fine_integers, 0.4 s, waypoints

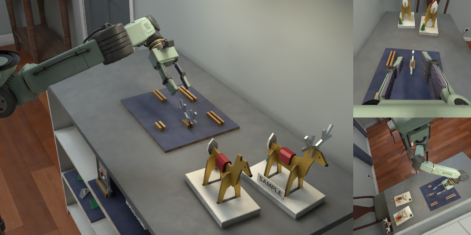R 769 -67 959, 10 -81 -57, -99 -13 1, 42. Base. Camera 165 -1213 1677, 39 74 -55, 89 -46 1
76941,-6662,95902,17626,-15448,9142,4200,0,0,0

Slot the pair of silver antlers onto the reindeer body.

77035,-6332,94375,16873,-16085,8739,4116,2,2,0
